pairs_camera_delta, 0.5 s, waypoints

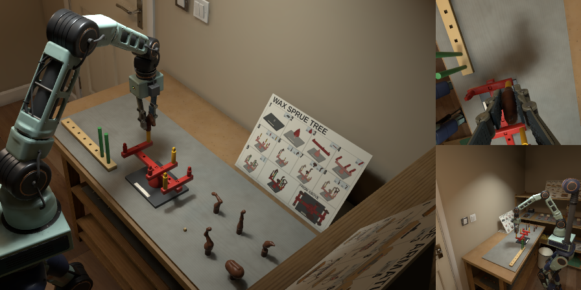R -237 -80 1599, -7 77 64, 74 -39 55, 23. Base. Camera 1164, 8 -77 -63

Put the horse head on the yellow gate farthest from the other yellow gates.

position x=+0 y=+0 z=+0 rotation rx=+0.0 ry=+0.0 rz=+0.0 grip=+14 | base forward=+0 left=+0 turn_left=+0.0
